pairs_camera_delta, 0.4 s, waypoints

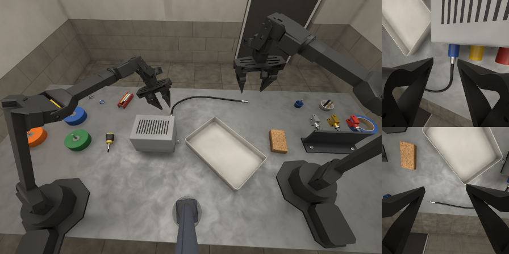R 213 -135 572, 3 63 78, -100 8 -3, 66. L -112 -92 703, 40 67 62, -91 21 36, 38. Camera 1518, 0 -58 -81

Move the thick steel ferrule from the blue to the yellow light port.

R: position x=+0 y=+0 z=+0 | L: position x=-6 y=+2 z=+49 rotation rx=-1.1 ry=+4.9 rz=-2.3
